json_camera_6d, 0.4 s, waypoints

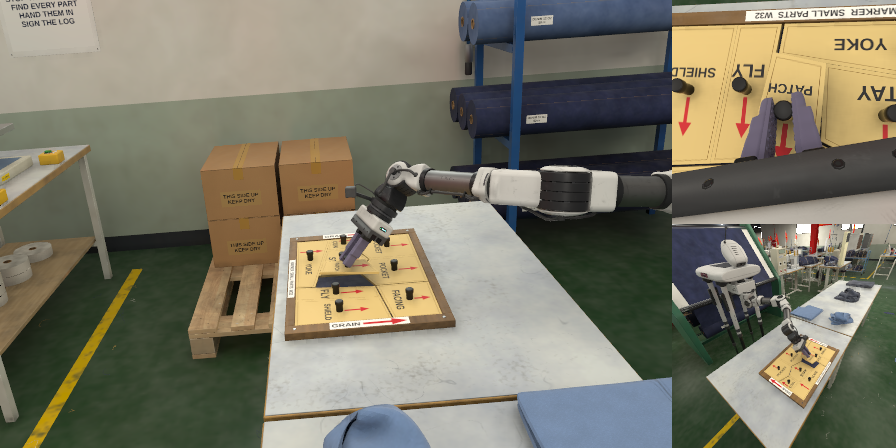R 26 80 1394, -57 82 12, -29 -33 90, 16. Base. Camera 647, -7 -93 -36
{"arm": {"position": [0.026, 0.080, 1.394], "rotation": [-0.769, -0.474, -0.428, -0.294, -0.333, 0.896], "gripper": 0.016}, "base": [0.000, 0.000, 0.000]}

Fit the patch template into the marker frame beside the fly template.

{"arm": {"position": [0.015, 0.097, 1.401], "rotation": [-0.756, -0.469, -0.457, -0.340, -0.316, 0.886], "gripper": 0.000}, "base": [0.000, 0.000, 0.000]}
